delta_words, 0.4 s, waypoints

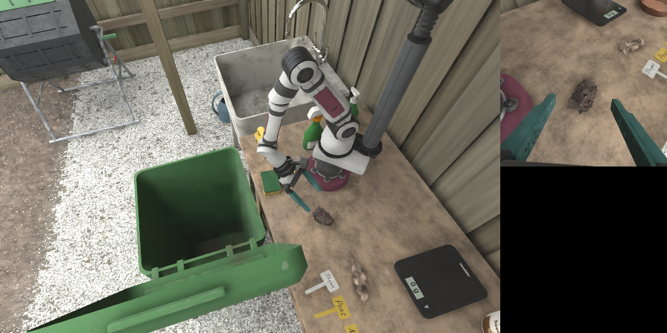R 162 841 436, 61 70 -38, -53 0 -85, 80. Camera 1821, -5 82 56, 100 6 0

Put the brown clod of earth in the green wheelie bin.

R right 41 down 84 near 28 tipnear 2 cw 6 tipright 4 close 7
